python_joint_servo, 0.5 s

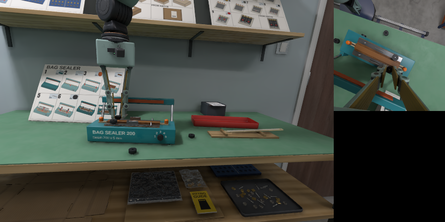R joints 38 37 100 0 43 -139, 642 -486 96, 0 0 -100, 98 18 0, 22. Torso joints 25. Base. Camera 540 101 237, -14 -96 -23, -99 13 4
arm.servo_j([0.672, 0.644, 1.742, 0.003, 0.755, -2.426])
arm.gripper.move(0.022)
torso.move(0.025)
base.move(0.000, 0.000, 0.000)

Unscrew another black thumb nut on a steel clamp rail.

arm.servo_j([0.672, 0.644, 1.742, 0.003, 0.754, -2.513])
arm.gripper.move(0.037)
